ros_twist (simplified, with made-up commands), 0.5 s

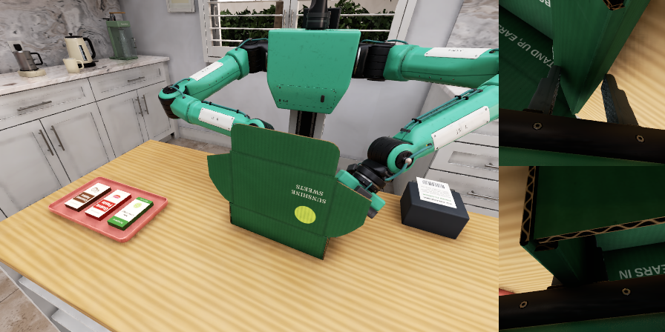R 645 -71 23, 50 -6 -86, 13 99 0, 9. L 676 159 62, 47 -48 -74, 12 87 -49, 46. Base. Camera 1108 124 471, -79 -29 -53, -35 94 0

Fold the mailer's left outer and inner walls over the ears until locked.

right_twist: {linear: {x: 0.000, y: -0.001, z: 0.000}, angular: {x: 0.00, y: 0.00, z: 0.00}}
right_gripper: {position: 0.007}
left_twist: {linear: {x: 0.001, y: 0.000, z: -0.042}, angular: {x: 0.89, y: -0.12, z: 0.00}}
left_gripper: {position: 0.031}
cmd_vel: {linear: {x: 0.000, y: 0.000}, angular: {z: 0.000}}
